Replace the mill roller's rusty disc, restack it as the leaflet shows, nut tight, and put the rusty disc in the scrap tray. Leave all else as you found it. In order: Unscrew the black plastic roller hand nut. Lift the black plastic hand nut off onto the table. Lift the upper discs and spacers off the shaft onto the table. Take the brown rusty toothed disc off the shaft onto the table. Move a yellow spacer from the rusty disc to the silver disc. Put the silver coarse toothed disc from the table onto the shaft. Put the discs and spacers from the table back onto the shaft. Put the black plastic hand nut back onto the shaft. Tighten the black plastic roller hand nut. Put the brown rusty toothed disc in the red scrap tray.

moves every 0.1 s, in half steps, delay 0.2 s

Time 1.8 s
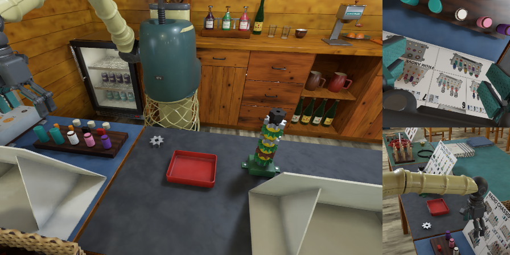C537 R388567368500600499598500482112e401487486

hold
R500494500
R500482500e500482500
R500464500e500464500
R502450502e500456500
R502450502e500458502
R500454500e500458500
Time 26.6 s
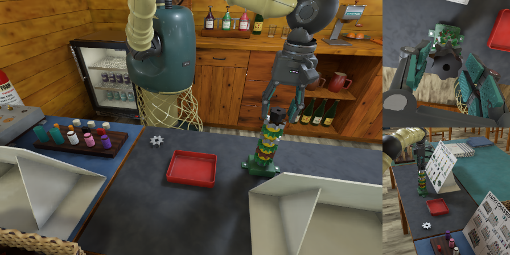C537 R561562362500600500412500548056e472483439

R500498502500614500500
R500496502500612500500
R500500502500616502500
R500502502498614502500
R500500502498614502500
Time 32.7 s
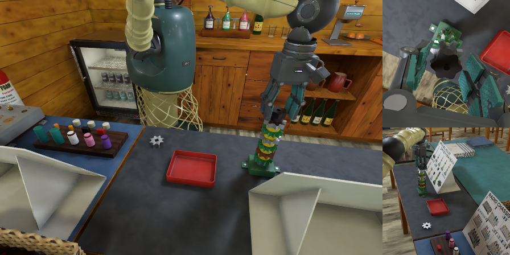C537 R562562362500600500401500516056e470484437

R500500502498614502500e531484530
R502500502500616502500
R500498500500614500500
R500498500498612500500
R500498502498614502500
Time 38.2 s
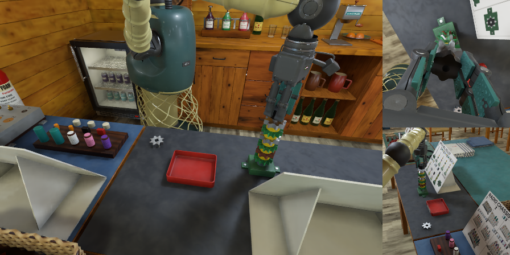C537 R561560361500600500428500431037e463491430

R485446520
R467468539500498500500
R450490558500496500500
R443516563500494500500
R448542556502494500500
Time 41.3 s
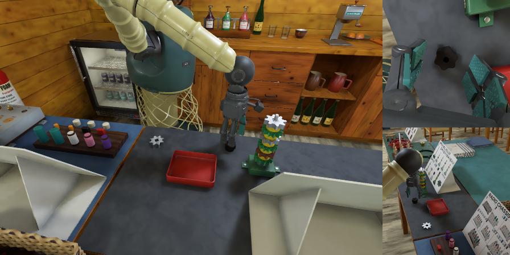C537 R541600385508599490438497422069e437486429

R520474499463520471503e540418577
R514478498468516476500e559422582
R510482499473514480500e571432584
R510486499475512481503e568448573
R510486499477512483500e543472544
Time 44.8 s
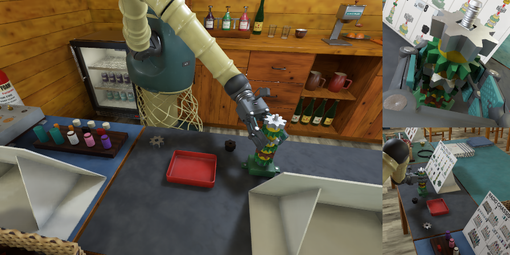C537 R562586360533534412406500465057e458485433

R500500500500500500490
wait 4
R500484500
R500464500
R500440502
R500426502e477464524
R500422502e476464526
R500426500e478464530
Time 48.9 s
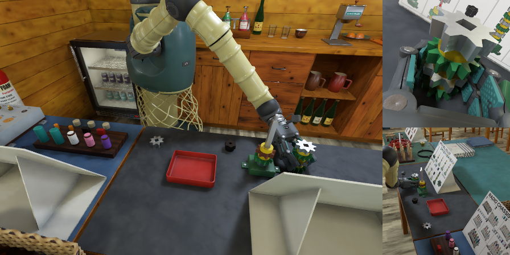C537 R593611362527534410404500472057e497506436

hold
R500500500
R496498513
R488496538
R480492566500500500504e494472513
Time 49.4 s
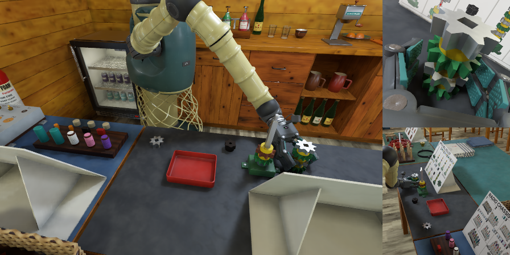C537 R593612363527534410404500472078e497506436

R474490585e492466517
R467484578502508502500e493462521
R459472553506518501500e491460522
R451456524510530500500e481458519
R439442501514542502500e472458514
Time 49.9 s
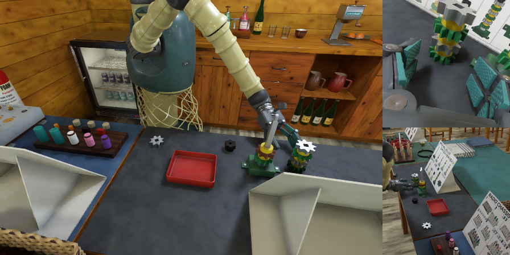C537 R585608381521536409403500477082e495496441

R433434486516548502500e465462507
R432432478516550502500e464468503
R439448469514542502497e469484495
R454472452508528501500e476500485
R468496438504516501500e483514478
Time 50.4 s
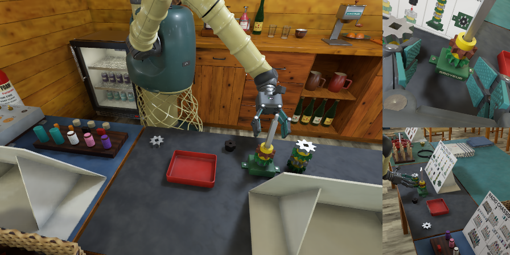C537 R568592378486548414401501517079e485487442

R475510429e486522474
R482512434500502500495e489522477
R486508447e489516483
R493502469500500500460e494510489
R496500488500500500460
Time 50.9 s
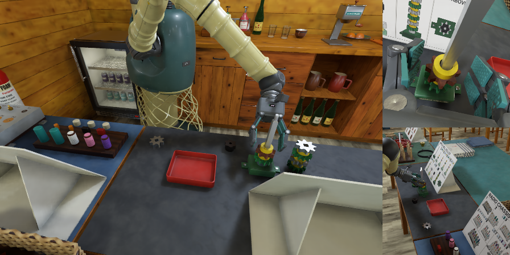C537 R562593361479550416403500524074e482492436

R500500498498500500460
R500500500498500500490
R500500500500500500490
R500500500500500500490
hold
hold
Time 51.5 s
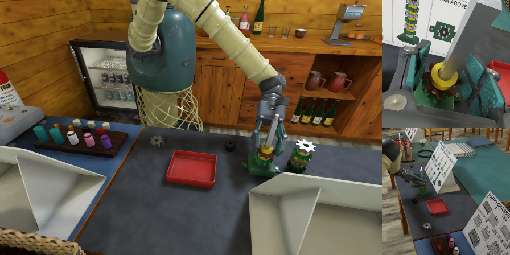C537 R561593360479550416403500524057e481492436

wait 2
R500476500
R500448500
R500422500e474466514
R500410500e468464515
R500408500e470462519
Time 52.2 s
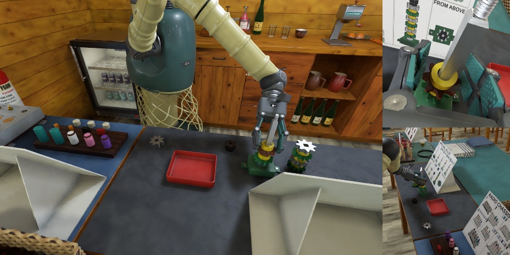C537 R561586360479550416403499524057e479487438

R502406500e473462520
R502404500e475464520
R500408502e475466522
R496416503e477468522
R491424505500502500500e477470520
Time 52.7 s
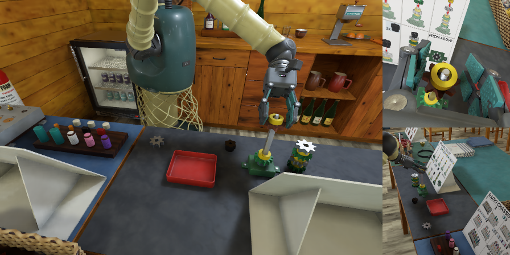C537 R561561360479550416403499524057e471478443

R472448516500506500500e472472516
R450474528498512500500e468474515
R424498536498518500500e464476514
R409518544500524502500e465478511
R408540544500528502500e479488505
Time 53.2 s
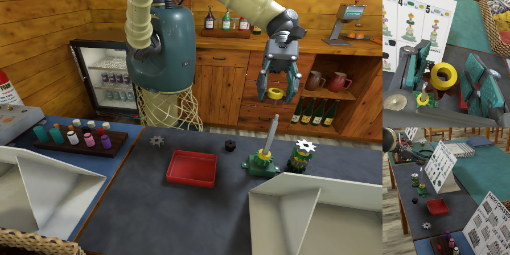C537 R553547364474549417404500530056e462470448

R417558541500532502500e495502497
R425574538502534502500e506512489
R426580535502536500500e514518484
R428582535500536500500e515522482
R429582537500534500500e513526478
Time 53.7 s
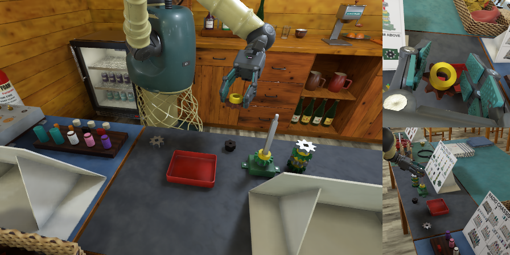C537 R530562375453550427416499554056e460470447

R429584537500534502500e510530474
R431582537500534502500e510532472
R430582535500534500500e508534471
R430582535500534500500e503536467
R429582537502534500500e501538465
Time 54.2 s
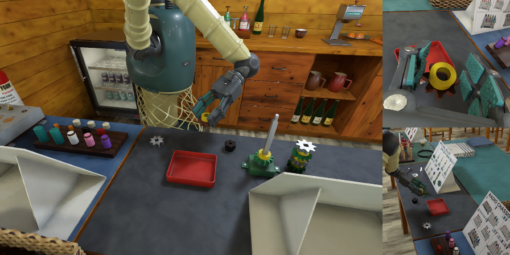C537 R511584384433549445436500577056e462478440

R433582536502534500500e499540466
R446574528500528500500e501540467
R459566520500520500500e504538473
R478550513500510500500e507530481
R493534507500504500515
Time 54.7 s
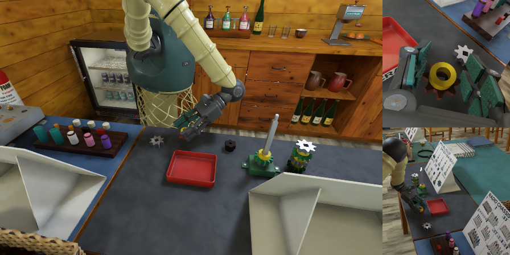C537 R494605393420550466460500592056e463488432

R500516502
hold
hold
hold
hold
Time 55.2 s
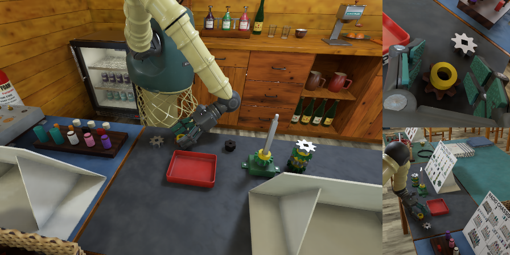C537 R492612394419550468463500593072e464491430

R502490502500500500497
R504482501500500500494
R507482503
R505486503
R502492500
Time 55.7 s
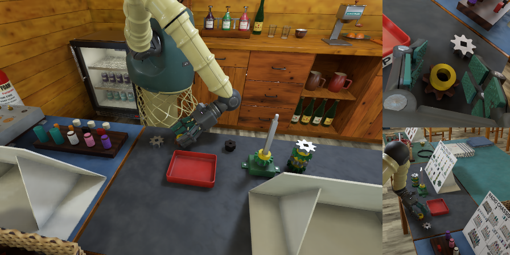C537 R493609394419550468463500593066e464489431

hold
hold
R500500502498500500460
R500498502498500500460
R500498500500500500460
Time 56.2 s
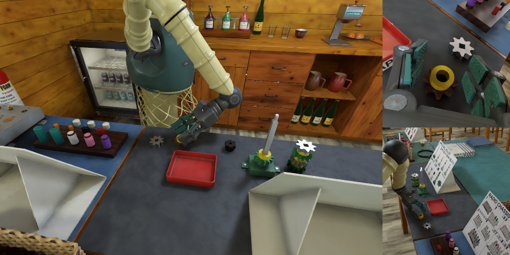C537 R493608394419550468463500593066e464488432

R500500500500500500460
R500500500500500500490
R500500500500500500490
R500500500500500500490
hold
hold
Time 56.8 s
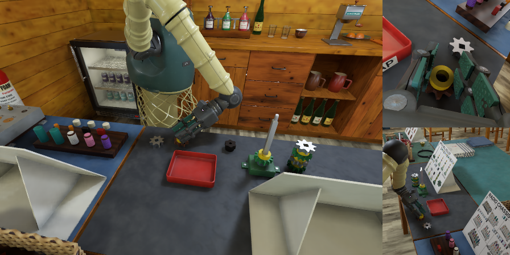C537 R493608394419549468463500593035e464488432

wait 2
R501488504e488496500
R499478508
R495478521
R495486533
R495492533
R494496527
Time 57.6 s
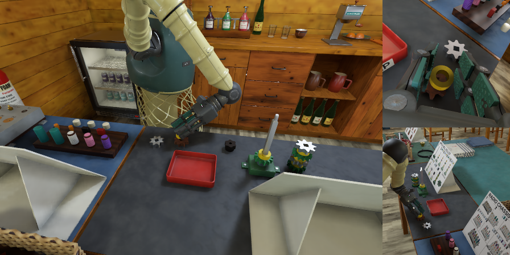C537 R492604398419550468463500593035e461485434

R496498515
hold
hold
R478502491e481502493
R453502483e460498490
